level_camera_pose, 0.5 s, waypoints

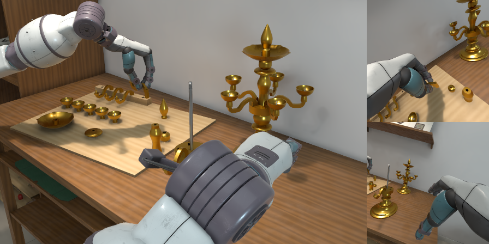R 95 386 566, 3 86 51, 65 -41 64, 119, tips 21 -14 152, 30 130 154, 6 130 155. L -142 468 1297, 12 99 -3, -79 8 -61, 3, tips 22 -46 153, 34 -70 155, 8 -70 154. Base. Camera 664, -1 42 91, 100 3 0
R524597391503586551565459564119t500500500i500500500m500500500 L465617574512599497421508439003t500500500i500500500m500500500 B500500500

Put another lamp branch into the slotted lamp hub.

R524597391503586552565459564119 L481612544508599492401507491000t503485495i498508497m500506497
